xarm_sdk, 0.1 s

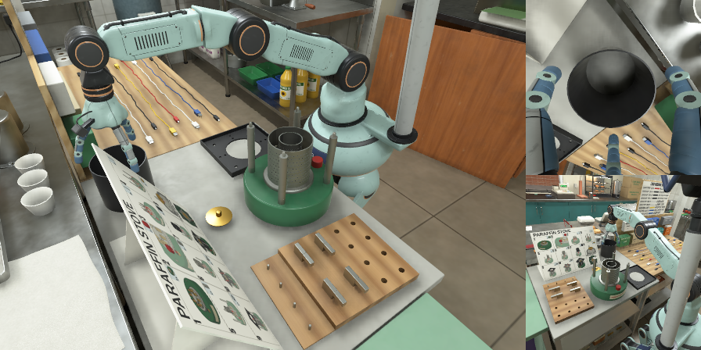R 665 -49 137, 5 0 -100, 26 -97 1, 142, tips 0 -82 146, 71 41 147, -71 41 147. Base. Camera 740 706 627, -43 -64 -64, -83 56 0
arm.set_servo_cartesian([664.7, -48.8, 137.4, 179.3, -2.7, 15.2])
arm.set_gripper_position(850)
arm.move_thumb(0.0, -82.1, 146.3)
arm.move_index(71.0, 41.0, 146.7)
arm.move_middle(-70.8, 41.4, 146.9)
base.move(0.0, 0.0, 0.0)

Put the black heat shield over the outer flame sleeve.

arm.set_servo_cartesian([664.7, -48.8, 120.4, 179.3, -2.7, 15.7])
arm.move_thumb(0.0, -82.0, 146.3)
arm.move_middle(-70.7, 41.4, 147.0)
base.move(0.0, 0.3, 0.0)
